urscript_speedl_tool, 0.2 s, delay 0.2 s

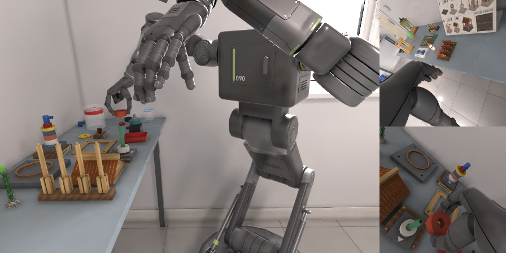R -283 234 935, 1 100 1, -100 1 -5, 40, tips 16 16 124, 24 71 125, 6 71 125, -10 43 56, -22 41 51. L -40 67 418, 0 100 0, 66 0 75, 96, tips 15 12 123, 21 -106 124, 4 -106 125, -13 -107 122, -28 -104 102. Base. Camera 419, -1 31 95, 100 3 0

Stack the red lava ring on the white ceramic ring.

speedl(in_tool([0.063, 0.008, 0.086, -0.02, -0.07, -0.01]), a=5) # right
rq_move(187) # right
set_thumb([0.000, 0.000, 0.000]) # right
set_index([0.000, 0.000, 0.000]) # right
set_middle([0.000, 0.000, 0.000]) # right
set_ring([0.000, 0.000, 0.000]) # right
set_little([0.000, 0.000, 0.000]) # right
speedl(in_tool([0.001, -0.003, 0.002, 0.00, 0.00, 0.00]), a=5) # left
rq_move(0) # left
set_thumb([0.000, 0.000, 0.000]) # left
set_index([0.000, 0.000, 0.000]) # left
set_middle([0.000, 0.000, 0.000]) # left
set_ring([0.000, 0.000, 0.000]) # left
set_little([0.000, 0.000, 0.000]) # left
set_base([0.000, 0.000, 0.00])
